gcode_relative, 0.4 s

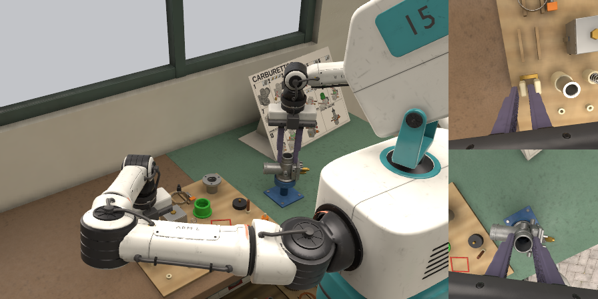R 535 -101 142, 1 0 -100, -52 -85 0, 34. L 466 366 49, 0 0 -100, 12 -99 0, 18. Base. Camera -355 613 914, 73 -41 -55, -49 -87 1

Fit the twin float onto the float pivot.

T1 G91 G1 X0.0 Y0.0 Z0.0 A0.0 B0.0 C0.0 S0.1
T2 G91 G1 X0.1 Y0.0 Z-13.2
